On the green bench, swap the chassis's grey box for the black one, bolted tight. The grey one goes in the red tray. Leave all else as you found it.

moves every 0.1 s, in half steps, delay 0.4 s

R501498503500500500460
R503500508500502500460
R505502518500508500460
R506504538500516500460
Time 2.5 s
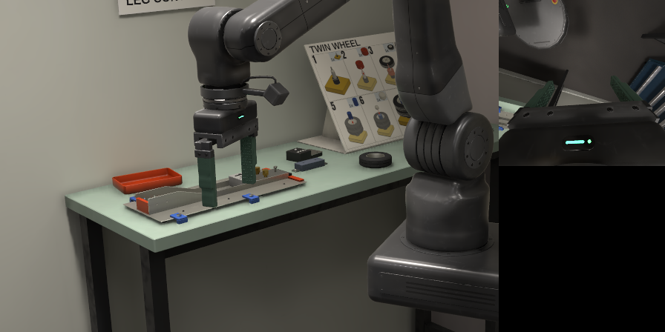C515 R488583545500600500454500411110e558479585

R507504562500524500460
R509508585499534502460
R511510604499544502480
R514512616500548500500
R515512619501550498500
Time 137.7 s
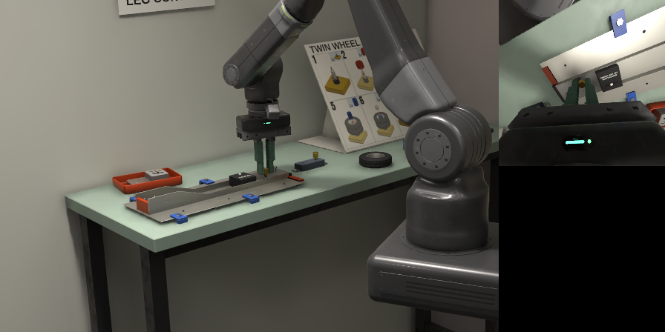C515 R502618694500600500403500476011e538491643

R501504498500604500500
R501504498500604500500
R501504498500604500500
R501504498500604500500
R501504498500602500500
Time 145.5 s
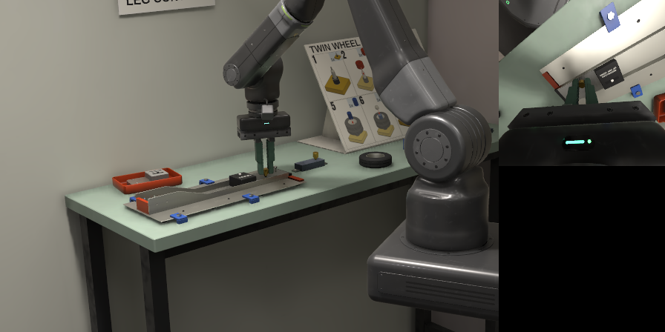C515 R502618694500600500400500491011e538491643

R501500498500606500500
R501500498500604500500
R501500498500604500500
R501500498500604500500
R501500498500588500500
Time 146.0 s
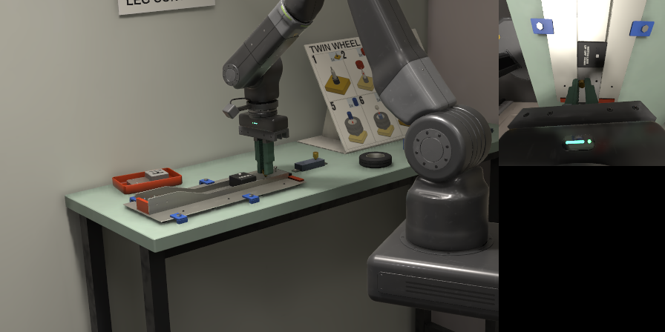C515 R502618694500600500439500579011e538491643

R501500498500568500510
R501500498500542500508
R501500498500518500500
R501500498500506500500
hold
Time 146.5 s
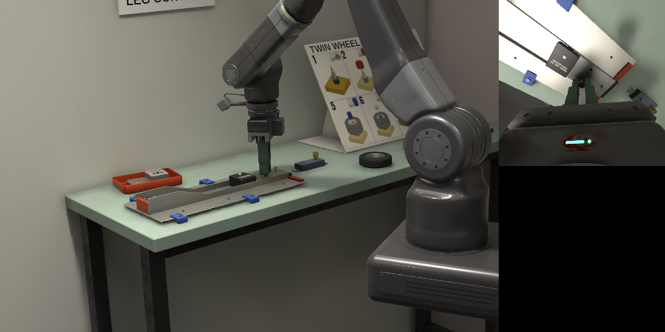C515 R502618694500600500528500596011e538491643

hold
hold
hold
R503498499500456500500
R503498499500412500500
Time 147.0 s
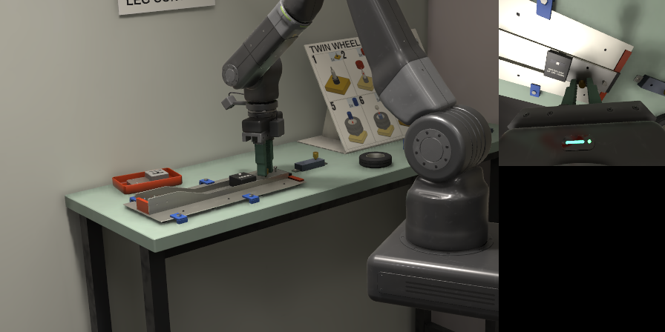C515 R502619694501600500547500588019e538492643

R501498498500396500500
R502498496500394500500
R501498498500394500500
R503498499499394502500
R503498499499394502500
R501498498500394500500
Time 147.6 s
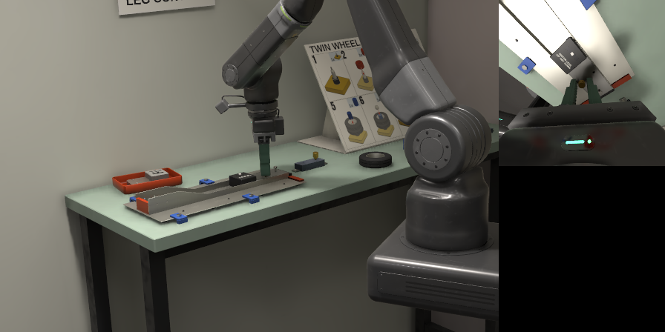C515 R502619694501600500496500600019e538491643

R501500498500394500500
R501500498500394500500
R503498499500396500500
R501498498500396500500
R501498498500394500500
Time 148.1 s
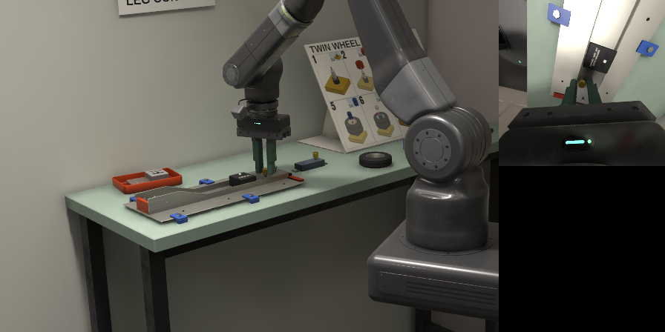C515 R502618694500600500409500542019e538491643

R501498498500394500500
R501498498500394500500
R501500498500394500500
R501500498500394500500
R503498499500394500500
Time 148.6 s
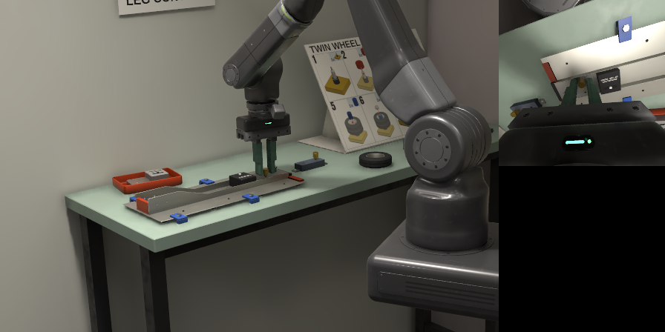C515 R502619694500600500415500447019e538491643

R503498499500396500500
R501498498500396500500
R502498496500394500500
R502498496499394502500
R501498498499394502500
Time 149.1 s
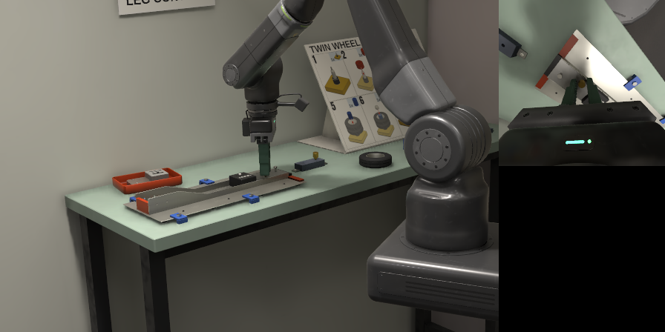C515 R502619694500600500499500400019e538491643

R501498498502394501500
R501500498502394501500
R503498499500394500500
R503498499500396500500
R501498498500398500500
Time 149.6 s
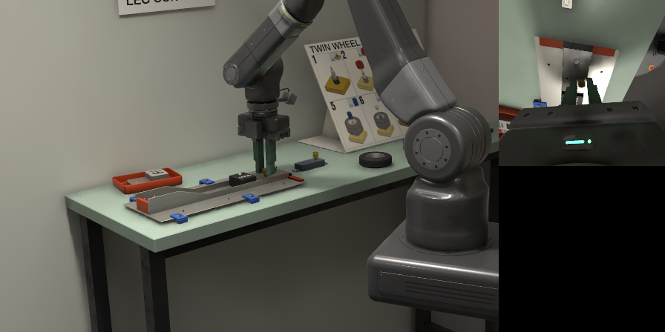C515 R502619694500600499583500445019e538491643

R501498498500412500500
R501500498500432500481
R503500499500458500500
R503498499500482500500
R501498498500494500500
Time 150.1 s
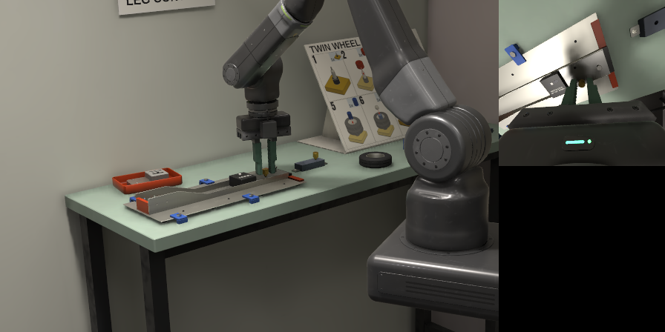C515 R502618694500600499593500537019e538491643

R501498498
hold
hold
hold
hold
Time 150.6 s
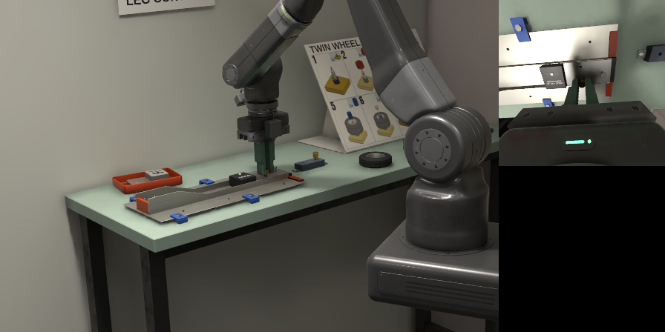C515 R502619694501600499579500561011e538491643

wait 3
R503500499
hold
hold
R503500499502544501500
R503500499502590501500
R503500499500606500500
R503500499500606500500
R503500499500606500500
R503500499500606500500
R503500499500606500500
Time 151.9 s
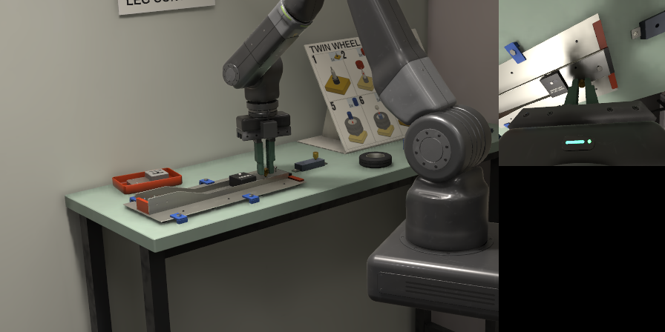C515 R502619694500600499597500523011e538491643

R503500499500606500500
R503500499500606500500
R503500499500606500500
R503500499500606500500
R503500499500606500500
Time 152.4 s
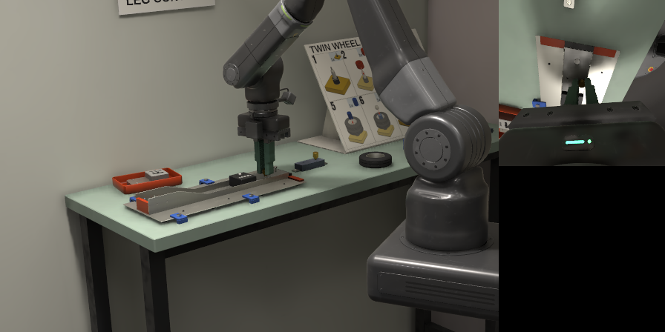C515 R502619694500600499579500438011e538491643

R503500499500606500500
R503500499500606500500
R503500499500606500500
R503500499500606500500
R504500497500606500500
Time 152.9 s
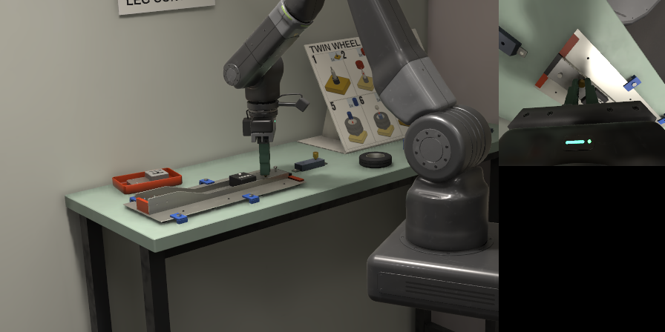C515 R502619694499600500481500402011e538491643

R504500497500606500500
R504500497498606499500
R504500497500606500500
R504500497500606500500
R503500499500604500500
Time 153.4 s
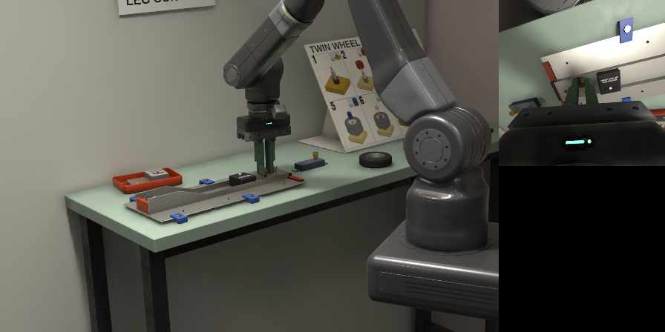C515 R502619694500600501407500463011e538491643

R503500499500604500500
R503500499500606500500
R503500499500606500500
R503500499500606500500
R503500499500606500500
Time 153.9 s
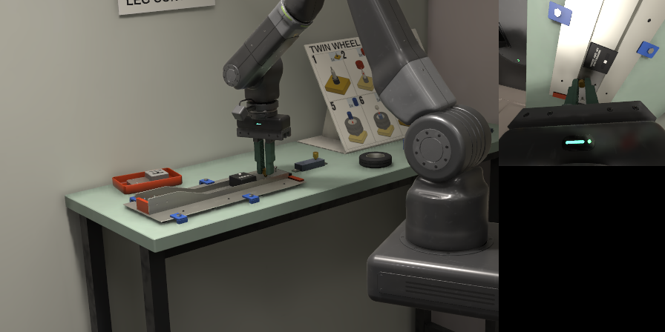C515 R502619694500600501418500557011e538491643

R503500499500602500500
R503500499500588500500
R503500499500568500510
R503500499500542500508
R503500499500520500500
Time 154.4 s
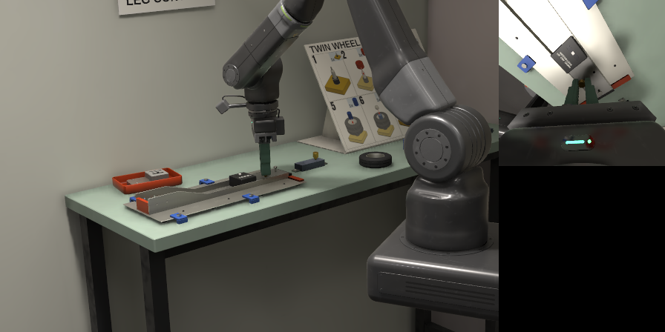C515 R502619694501600500504500600011e538491643

hold
hold
hold
hold
hold
